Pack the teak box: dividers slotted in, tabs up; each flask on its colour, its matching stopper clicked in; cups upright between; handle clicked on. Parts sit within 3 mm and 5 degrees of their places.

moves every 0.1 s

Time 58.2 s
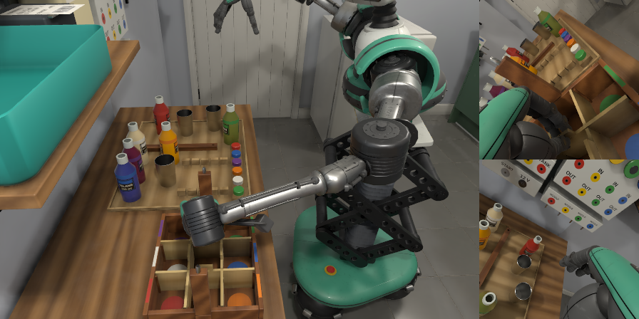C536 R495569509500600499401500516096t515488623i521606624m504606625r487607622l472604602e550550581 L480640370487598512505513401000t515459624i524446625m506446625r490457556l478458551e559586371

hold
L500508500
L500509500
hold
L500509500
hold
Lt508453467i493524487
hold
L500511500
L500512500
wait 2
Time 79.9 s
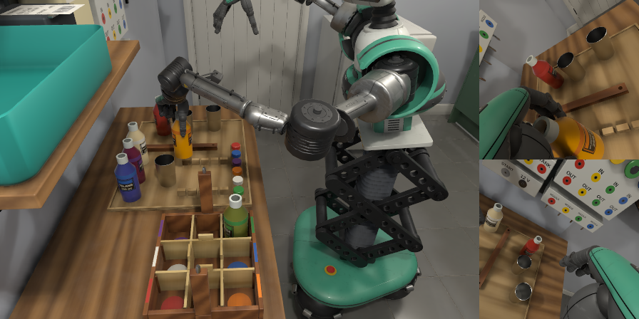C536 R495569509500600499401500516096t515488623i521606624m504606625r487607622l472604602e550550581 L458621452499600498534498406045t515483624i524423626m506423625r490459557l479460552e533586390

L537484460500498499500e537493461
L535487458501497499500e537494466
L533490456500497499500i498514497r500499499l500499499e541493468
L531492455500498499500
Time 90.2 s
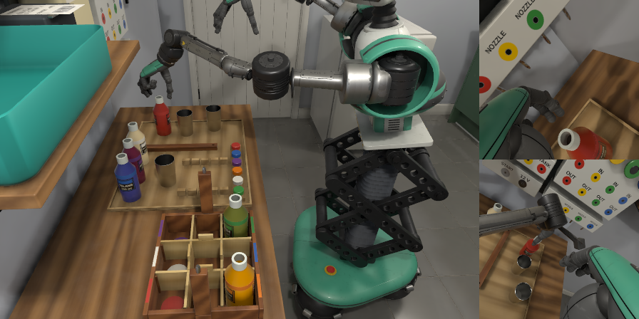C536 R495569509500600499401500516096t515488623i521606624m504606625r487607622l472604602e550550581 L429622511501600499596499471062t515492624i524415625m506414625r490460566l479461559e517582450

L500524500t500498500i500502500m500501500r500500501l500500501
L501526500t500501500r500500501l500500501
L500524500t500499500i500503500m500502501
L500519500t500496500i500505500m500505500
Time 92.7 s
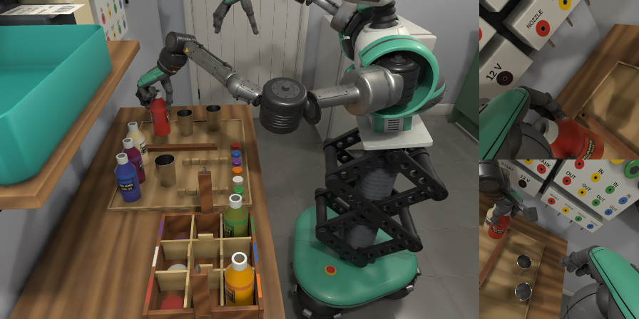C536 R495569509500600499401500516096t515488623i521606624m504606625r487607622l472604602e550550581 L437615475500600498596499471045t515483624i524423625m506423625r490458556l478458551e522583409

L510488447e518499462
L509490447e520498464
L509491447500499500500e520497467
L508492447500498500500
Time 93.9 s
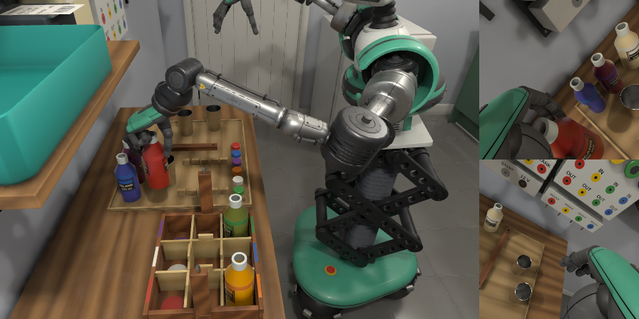C536 R495569509500600499401500516096t515488623i521606624m504606625r487607622l472604602e550550581 L449610406502600499597498478045t515483624i524423625m506423625r490457556l478458551e551583375

L512500448499497500500
L512499448500498500500
L512500448500498499500
L512500448
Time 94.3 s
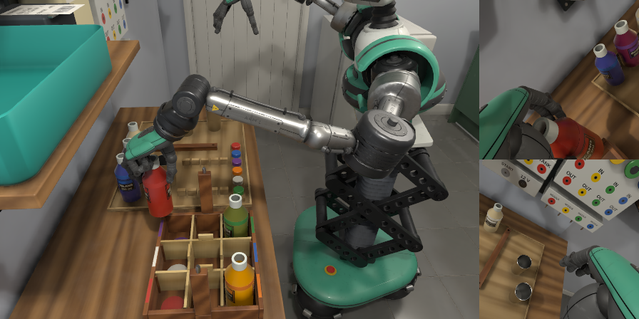C536 R495569509500600499401500516096t515488623i521606624m504606625r487607622l472604602e550550581 L455611381502600499598498481045t515483624i524423625m506423625r490457556l478458551e559582371

L512500448500499500500
L513501447
L512501448
L511500452
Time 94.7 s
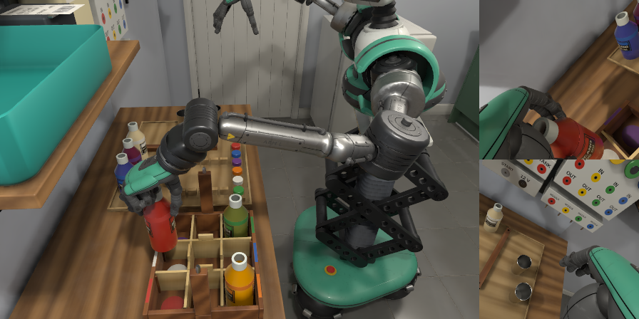C536 R495569509500600499401500516096t515488623i521606624m504606625r487607622l472604602e550550581 L461611358502600499598498482045t515483624i524423625m506423625r490457556l478458551e563581369

L510501457
L509501465
L507501473e497496501
L504503483
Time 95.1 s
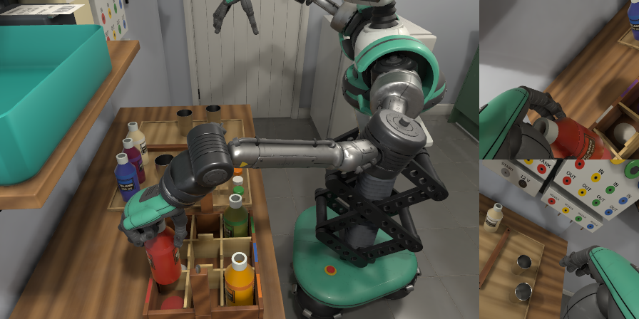C536 R495569509500600499401500516096t515488623i521606624m504606625r487607622l472604602e550550581 L465613343502600499598497482045t515483624i524423625m506423625r490457556l478458551e561580370

L502504491
L501503497
hold
hold
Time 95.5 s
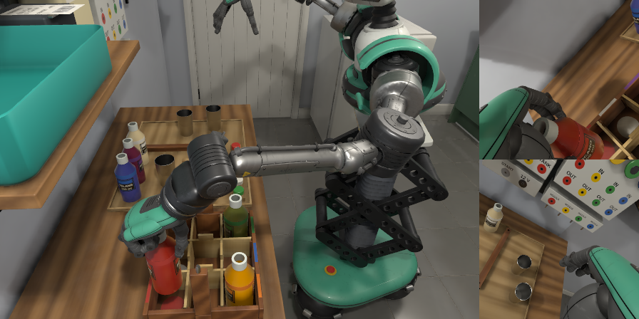C536 R495569509500600499401500516096t515488623i521606624m504606625r487607622l472604602e550550581 L465614340502600499598498482045t515483624i524423625m506423625r490457556l478458551e561580370

hold
hold
L500501500
L499505499
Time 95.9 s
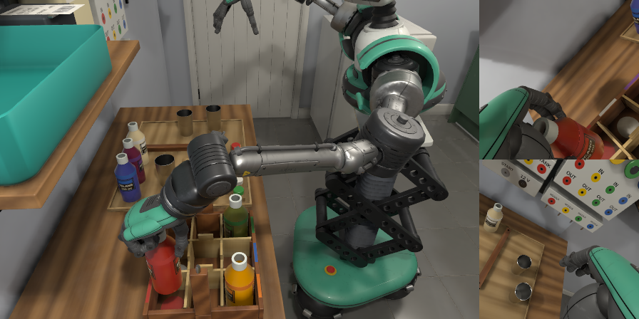C536 R495569509500600499401500516096t515488623i521606624m504606625r487607622l472604602e550550581 L465614340502600499598498482045t515483624i524423625m506423625r490457556l478458551e561580370

L499509500
L500513500
L500517500
L501520500
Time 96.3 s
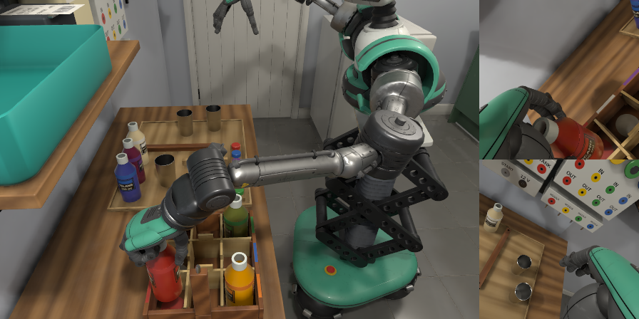C536 R495569509500600499401500516096t515488623i521606624m504606625r487607622l472604602e550550581 L465621340502600499598497482045t515483624i524423625m506423625r490457556l478458551e561581370

L501522500
L500522500
L500520501
L500517501
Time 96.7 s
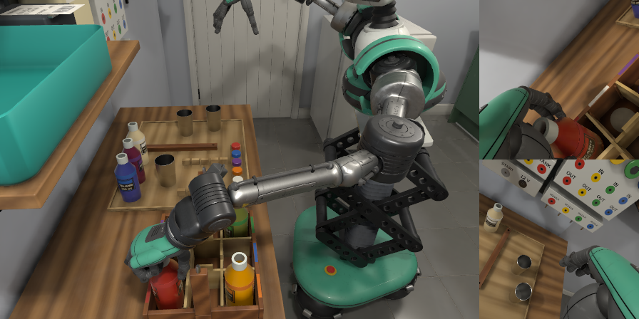C536 R495569509500600499401500516096t515488623i521606624m504606625r487607622l472604602e550550581 L465629340502600499598497482045t515483624i524423625m506423625r490457556l478458551e562583369

L501512500
L500508500t501480496i498510498m500509498
L501504500t500493499i499503499m500503499
Lt500501500i500499500m500499500
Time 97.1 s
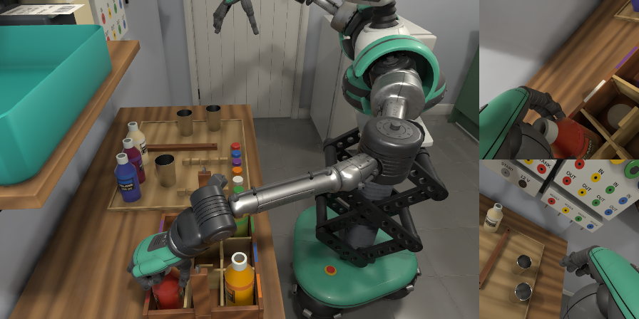C536 R495569509500600499401500516096t515488623i521606624m504606625r487607622l472604602e550550581 L465635340502600499598498482046t515484624i523422625m506423625r490457556l478458551e562584369

Lt500501500i501499500m500499500
Lt500502500i501498500m500498500
Li500498500m500498500
Lt501505500i500495500m500494500r500501501l500501501
Lt501508500i500494500m500494500r500501502l500500503
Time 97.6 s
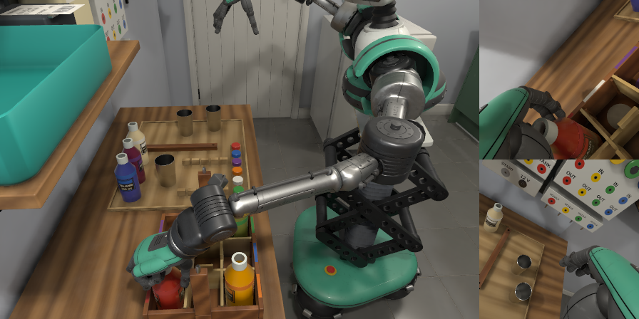C536 R495569509500600499401500516096t515488623i521606624m504606625r487607622l472604602e550550581 L465635340502600499598498482053t515487624i524419625m506419625r490457556l478458551e562584369

Lt500506500r500502506l501502505
L500500500t500502500r500501504l500501503
Lr500503504l501502505
Li499500500r500501505
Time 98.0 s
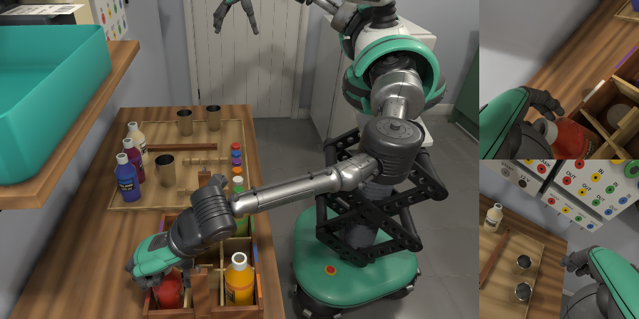C536 R495569509500600499401500516096t515488623i521606624m504606625r487607622l472604602e550550581 L465635340502600499598498482063t515493624i524414625m506415625r490459561l478460556e562584369

Ll501501503
Ll500500502
Lr500500502
L500497500
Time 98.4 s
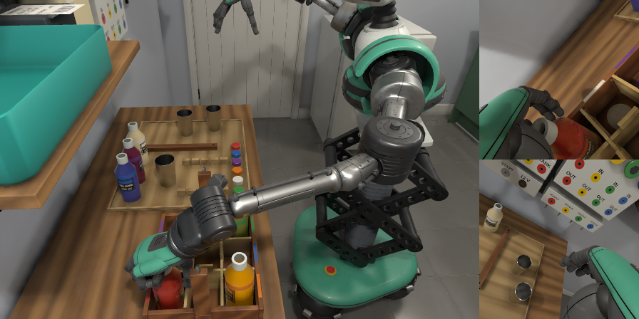C536 R495569509500600499401500516096t515488623i521606624m504606625r487607622l472604602e550550581 L465635340502600499598497482063t515492624i523414625m506415625r490460566l478461559e562584369

L500488500
L500478500
L501471500
L501469501
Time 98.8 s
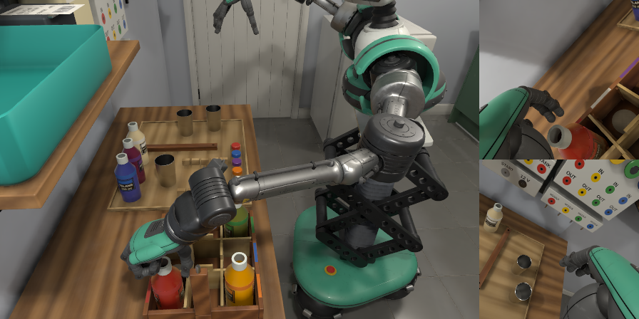C536 R495569509500600499401500516096t515488623i521606624m504606625r487607622l472604602e550550581 L465625340502600499598498482063t515492624i523414625m506414625r490460566l478461560e562583369

L500474502
L499481504
L496484510
L493484518
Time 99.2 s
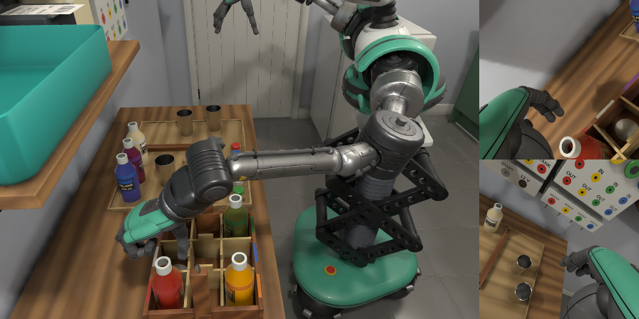C536 R495569509500600499401500516096t515488623i521606624m504606625r487607622l472604602e550550581 L463617343502600499598498482063t515492624i523414625m506414625r490460566l478461560e561581370

L490488527
L487493534
L484503540501499500500
L482513543503498500500
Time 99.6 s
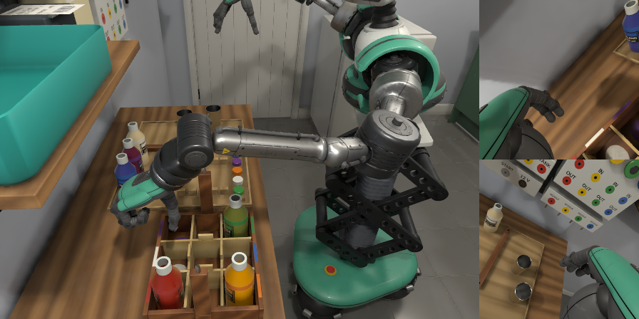C536 R495569509500600499401500516096t515488623i521606624m504606625r487607622l472604602e550550581 L458615356502600499598498483063t515492624i523414625m506414625r490460566l478461560e560582370

L481520544505496499500
L479521544506495499500
L477519545507494500500e485503508
L476515545507493500500e482504511
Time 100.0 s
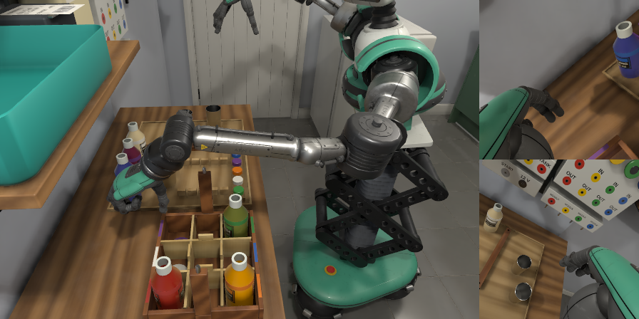C536 R495569509500600499401500516096t515488623i521606624m504606625r487607622l472604602e550550581 L447624377503600509600498491063t515492624i523414625m506414625r490460566l478461560e554584373

L476508546508493500500e480505513
L476503547508493500500
L476498547507493500500
L476493547507494500500t500502500i500498500m500498500
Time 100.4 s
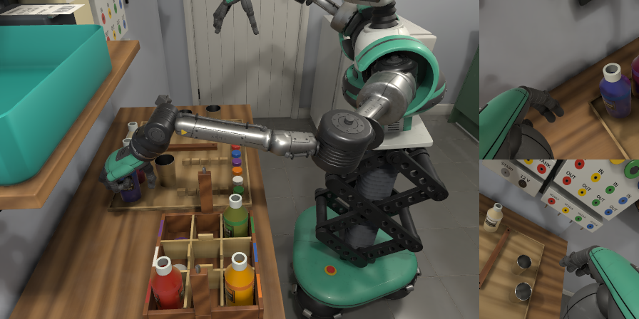C536 R495569509500600499401500516096t515488623i521606624m504606625r487607622l472604602e550550581 L436625398502598520600498501063t515492624i523414625m506414625r490460566l478461560e545586379

L477490547506495500500
L477489546504496501500
L480489541
L483491535
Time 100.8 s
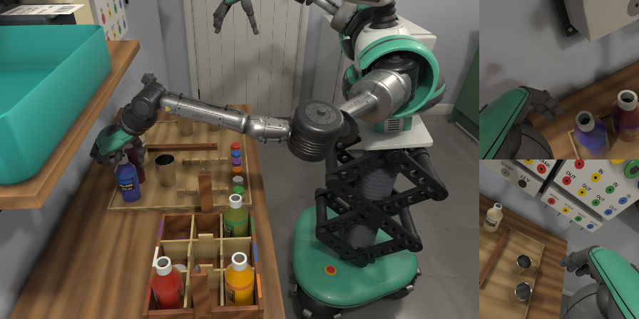C536 R495569509500600499401500516096t515488623i521606624m504606625r487607622l472604602e550550581 L426621416500597525600499505066t515494624i523413625m506413625r490460566l478461560e534586389

L487493527500500500500
L491495520
L495497510
hold
